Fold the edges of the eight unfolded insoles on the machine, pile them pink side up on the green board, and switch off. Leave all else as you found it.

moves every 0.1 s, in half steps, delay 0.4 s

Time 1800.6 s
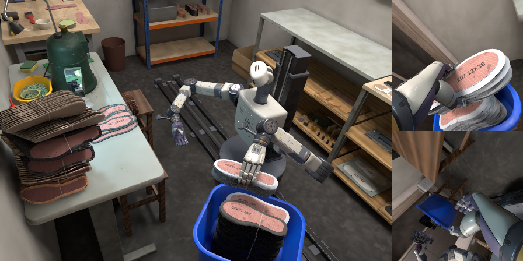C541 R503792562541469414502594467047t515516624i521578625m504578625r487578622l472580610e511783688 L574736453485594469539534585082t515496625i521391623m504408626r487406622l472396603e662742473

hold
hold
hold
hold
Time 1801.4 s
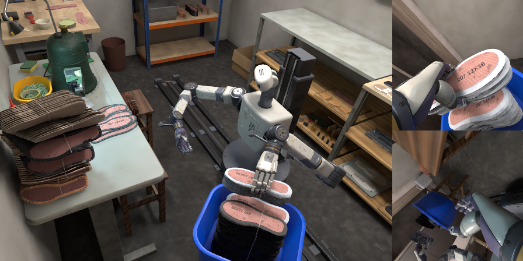C541 R507792553543469415503594467047t515516624i521578625m504578625r487578622l472580610e511783682 L581736446486594469537534586082t515496625i521391623m504408626r487406622l472396603e667742470

L533526497516496497500
L522530499510498497500
L511530500505498498500
L502520501
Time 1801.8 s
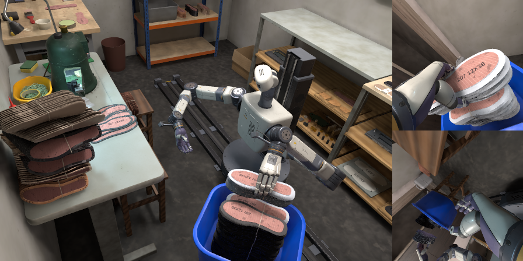C541 R507792553543469415503594467047t515516624i521578625m504578625r487578622l472580610e511783682 L587739446488597477536526590082t515496625i521391623m504408626r487406622l472396603e668747469

hold
Lt503464495i499512504r501503500
hold
hold
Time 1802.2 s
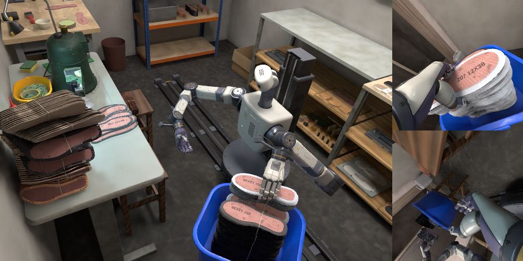C541 R507792553543469415503594467047t515516624i521578625m504578625r487578622l472580610e511783682 L590745446490598482535521591082t515496625i521391623m504408626r487406622l472396603e669753468

hold
hold
hold
hold
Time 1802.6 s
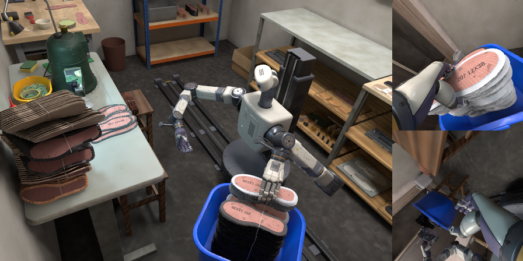C541 R507792553543469415503594467047t515516624i521578625m504578625r487578622l472580610e511783682 L590745446490598482535521591082t516496625i521391623m504408626r488406622l472396603e669753467

L499498502t501464495m500510500r500504501
L499502502
L499508502
L502510501t500464495m501510499r500502500
L502510501
L502508501
L500510500
L500510500
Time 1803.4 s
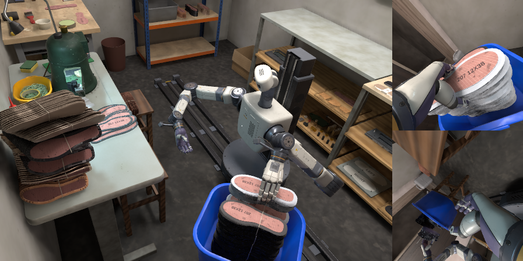C541 R507792553543469415503594467047t515516624i521578625m504578625r487578622l472580610e511783682 L589747446490598481535521591082t516496625i520391623m504408626r487407623l472396603e669754467

L500510500
L499508502
L499508502
L499510502
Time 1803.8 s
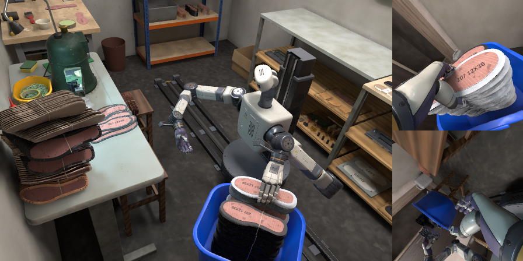C541 R507792553543469415503594467047t515516624i521578625m504578625r487578622l472580610e511783682 L590749446490598482535521591082t515496625i520391623m504408626r487406622l472396603e669757467

L500510500
L502510501
L502510501
L500510500
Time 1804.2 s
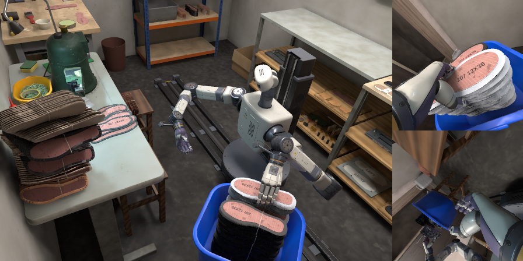C541 R507792553543469415503594467047t515516624i521578625m504578625r487578622l472580610e511783682 L589752446490598482535521591082t515496625i520391623m504408626r487406622l472396603e668760466

L500508500
L499508502
L499510502
L500510500
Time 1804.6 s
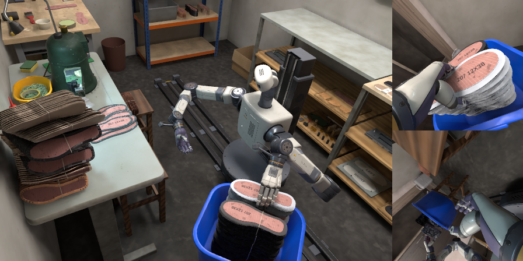C541 R507792553543469415503594467047t515516624i521578625m504578625r487578622l472580610e511783682 L590754446490598481535521591082t515496625i520391623m504408626r487406622l472396603e668762466

L502510501
L502508501
L500508500
L500508500
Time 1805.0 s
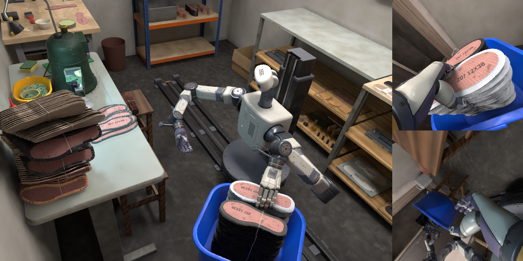C541 R507792553543469415503594467047t515516624i521578625m504578625r487578622l472580610e511783682 L589757446490598481535521591082t515496625i520391623m504408626r487406622l472396603e668765466

L499510502
L501512503
L500496500
hold
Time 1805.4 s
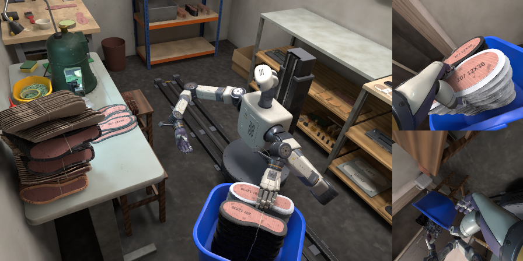C541 R507792553543469415503594467047t515516624i521578625m504578625r487578622l472580610e511783682 L589759446490598482535521591082t515496625i520391623m504408626r487406622l472396603e668768466

hold
hold
hold
hold
